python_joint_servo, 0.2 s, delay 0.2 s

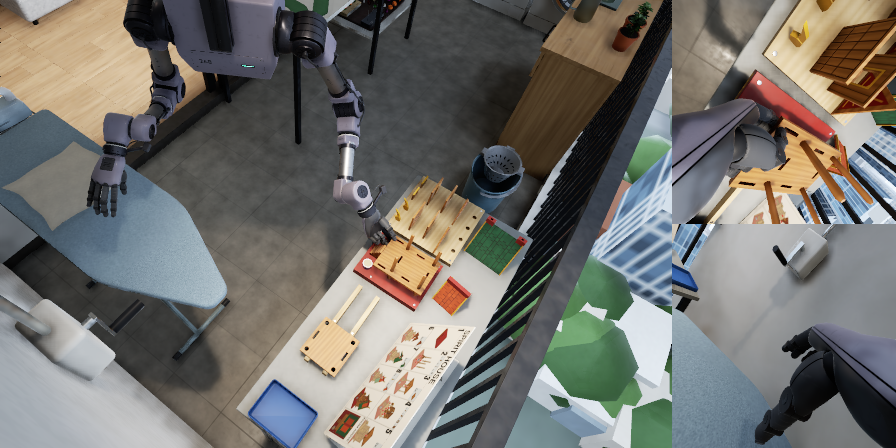R joints -20 8 135 0 -55 0, 418 -301 260, 39 -10 -91, 92 9 39, 96, tips 15 -12 123, 26 105 124, 5 106 125, -16 106 122, -40 102 103. L joints -20 22 86 -31 -47 -106, 349 569 86, 65 75 -10, 17 -1 99, 2, tips 27 -72 103, 24 -90 125, 5 -88 126, -11 -37 59, -27 -36 55. Torso joints 619. Base. Camera 1100 354 1381, -52 0 -85, -9 99 6
right.servo_j([-0.351, 0.140, 2.356, -0.003, -0.958, 0.008])
right.gripper.move(0.096)
right.move_thumb(0.015, -0.012, 0.123)
right.move_index(0.026, 0.105, 0.124)
right.move_middle(0.005, 0.106, 0.125)
right.move_ring(-0.016, 0.106, 0.122)
right.move_little(-0.040, 0.102, 0.103)
left.servo_j([-0.346, 0.390, 1.493, -0.536, -0.828, -1.842])
left.gripper.move(0.002)
left.move_thumb(0.027, -0.072, 0.103)
left.move_index(0.024, -0.090, 0.125)
left.move_middle(0.005, -0.088, 0.126)
left.move_ring(-0.011, -0.037, 0.059)
left.move_little(-0.027, -0.036, 0.055)
torso.move(0.619)
base.move(0.000, 0.000, 0.000)

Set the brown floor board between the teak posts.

left.servo_j([-0.342, 0.387, 1.480, -0.546, -0.818, -1.834])
left.gripper.move(0.000)
left.move_thumb(0.028, -0.083, 0.090)
left.move_index(0.023, -0.078, 0.125)
left.move_middle(0.005, -0.079, 0.124)
